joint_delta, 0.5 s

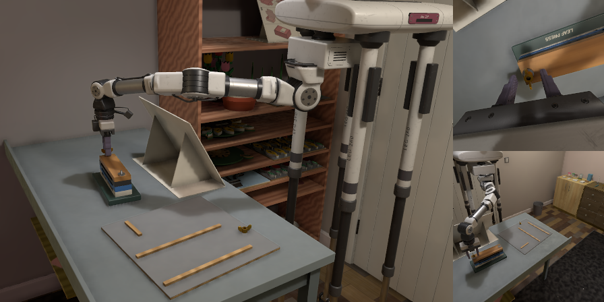R joints 9 98 112 50 -111 -79 129, 816 -363 117, 0 0 -100, 9 100 0, 46. Torso joints 681. Base. Camera 1135 1133 677, -45 -82 -35, -88 47 3

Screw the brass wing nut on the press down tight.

R497530531525457436335500 B500500500
